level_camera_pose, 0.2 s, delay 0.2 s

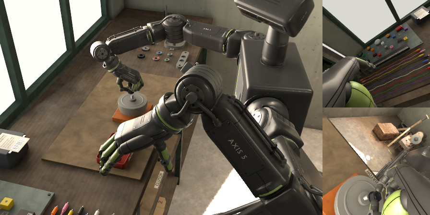R -111 841 1244, 0 100 1, 100 0 7, 6, tips 18 31 107, 18 61 108, 7 45 62, -10 42 56, -22 42 51. L -38 519 519, 0 100 0, 99 0 -12, 96, tips 15 12 123, 21 -106 124, 4 -106 125, -13 -107 122, -28 -104 102. Base. Camera 976, 1 59 81, 100 -1 0
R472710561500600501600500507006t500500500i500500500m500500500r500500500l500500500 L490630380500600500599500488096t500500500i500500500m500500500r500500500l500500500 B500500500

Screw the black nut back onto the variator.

R473710562500600500599500517000t501509495i502488493r500501500
